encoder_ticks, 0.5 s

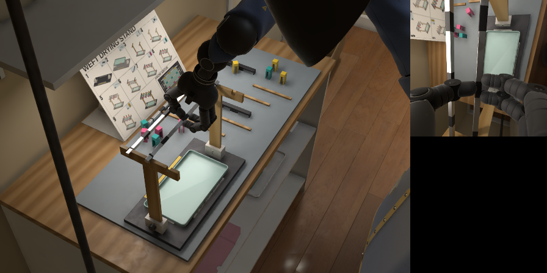R joints 136 21 -113 113 -71 17 5, 727 -25 321, 33 -4 -94, -94 10 -33, 5, tips 0 -14 158, 15 13 160, -15 13 159. Torso joints 627. Base. Camera 248 908 1318, 29 -64 -71, -91 -41 0
3590,2284,757,3333,1246,2244,2110,5,0,-14,158,15,13,160,-15,13,159,627,0,0,2048

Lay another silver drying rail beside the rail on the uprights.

3581,2265,715,3226,1255,2448,2018,0,0,-7,154,15,7,156,-15,7,156,627,0,0,2048
